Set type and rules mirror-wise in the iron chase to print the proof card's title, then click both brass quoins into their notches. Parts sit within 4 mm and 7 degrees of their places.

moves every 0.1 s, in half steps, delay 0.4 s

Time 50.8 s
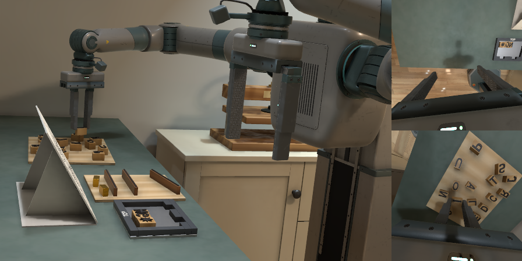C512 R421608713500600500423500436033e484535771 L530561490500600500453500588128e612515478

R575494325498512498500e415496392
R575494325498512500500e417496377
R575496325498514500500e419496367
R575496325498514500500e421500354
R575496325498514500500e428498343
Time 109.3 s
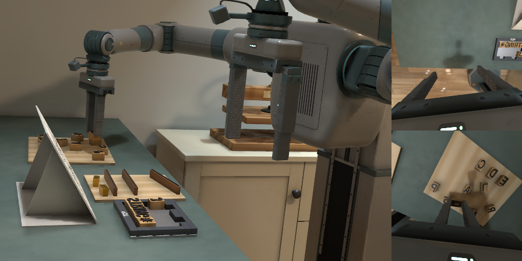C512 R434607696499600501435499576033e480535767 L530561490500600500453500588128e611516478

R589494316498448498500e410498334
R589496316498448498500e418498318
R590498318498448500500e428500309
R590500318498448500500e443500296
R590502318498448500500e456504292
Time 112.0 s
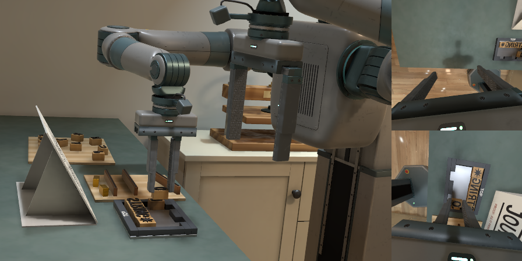C512 R491609576500600500405500469033e453537653 L530561490500600500453500588128e612516478

R501510504
R503524504
R501538504
R501542506500500500500
R501536506
R501526506
hold
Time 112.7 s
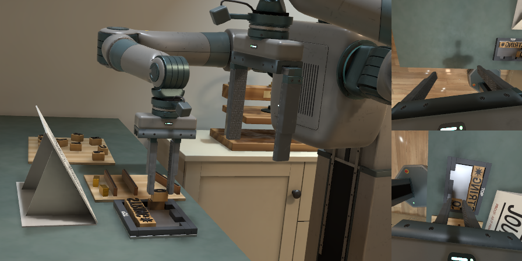C512 R491611577500600500405500469033e453538653 L530561490500600500453500588128e612516478

hold
hold
hold
R500498502500500500510
R500498502500500500505
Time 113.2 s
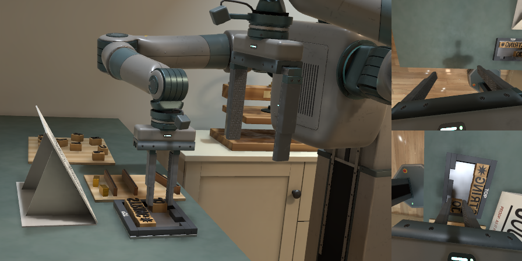C512 R491617577500600500405500469033e453542653 L530561490500600500453500588128e612516478

hold
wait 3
R501478504
R499462506500502500500
R490452528500508500500
R478456556500518500508
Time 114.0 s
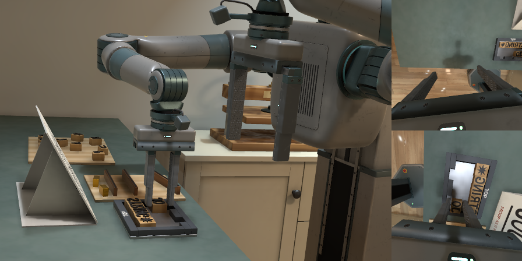C512 R491617577500600500405500469038e453542653 L530561490500600500453500588128e612516478

R462466595500532500500e470474598
R447474627500544500500
R435482656500554500500
R429484673500558500500
R425486683502562500500
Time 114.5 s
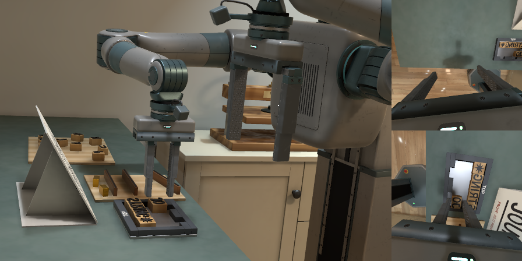C512 R489612580500600500404500472038e452539656 L531561490500600500453500588128e612516478

R425490687502564500500e505492706
R423492688502564500500e520490709
R423494688502564500500
R424496690502564500500
R424498690502564500500
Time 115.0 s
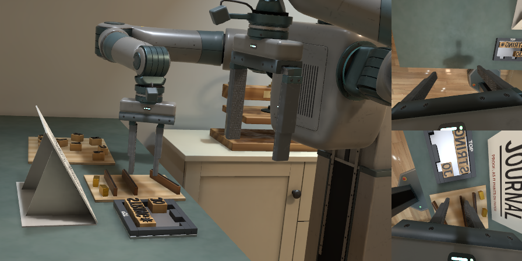C512 R477608608500600499400500505046e447536687 L530561490500600500453500588128e612517478

R424500690502564500500
R423500688502564500500e589498675
R423502688502564502500e599498661
R425504683502564502500e601496643
R432508668502558502500
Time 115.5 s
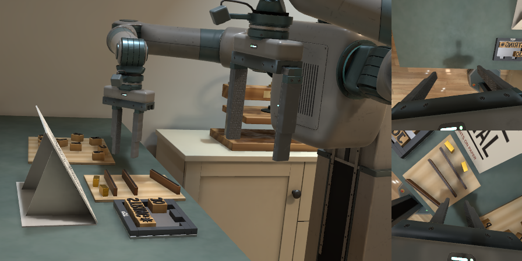C512 R462607644500600500412500547046e454535728 L530561490500600500453500588128e612516478

R441510644502550500500
R456510610502536500500
R469510576500526502500
R484506543
R493502521
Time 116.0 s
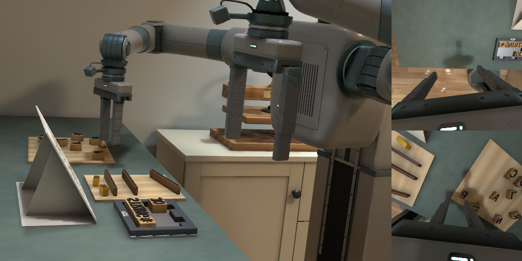C512 R447608679500600500439500579046e473535760 L530561490500600500453500588128e612516478

hold
hold
R502498502502500500500
hold
hold
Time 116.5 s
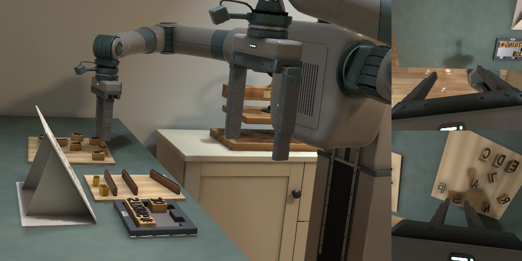C512 R441610694500600500454500589046e481535769 L530561490500600500453500588128e612516478

hold
hold
hold
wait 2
R502498498
hold
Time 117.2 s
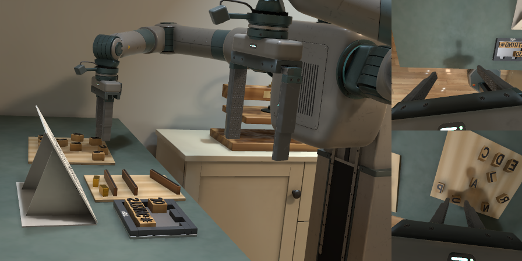C512 R441609694500600501454499589046e481535769 L530561490500600500453500588128e611516478

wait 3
R504516497498502500495
R504532497
R504542497
R502540500
R502528500
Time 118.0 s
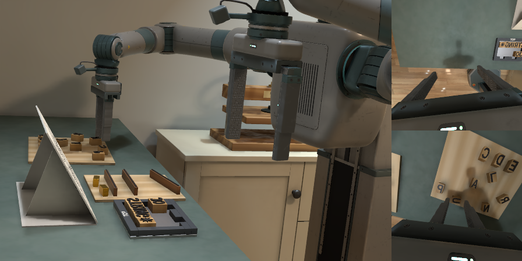C512 R441609694500600501454499589045e481535768 L530561490500600500453500588128e612516478

hold
hold
hold
hold
R502498500500500500488
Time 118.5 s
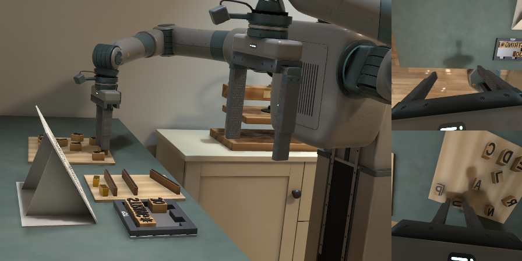C512 R441617694500600500455500589041e481537768 L530561490500600500453500588128e612516478

hold
hold
R500498502500500500493
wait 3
R502498500
hold
